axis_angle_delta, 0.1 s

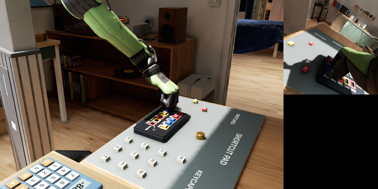R 213 -542 48, 7 0 -100, 19 -98 1, 4, tips 15 33 124, 16 59 125, 7 44 65, -10 41 58. Base. Camera -452 -1083 445, 65 66 -37, 72 -70 0

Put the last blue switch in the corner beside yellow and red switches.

position: 0.0 0.0 0.0; rotation: -0.32 -0.86 0.39 0.2; gripper: 0.0; thumb: 0.0 0.4 -0.1; index: 0.1 -0.4 -0.1; middle: 0.0 0.0 0.0; ring: 0.0 0.1 0.0
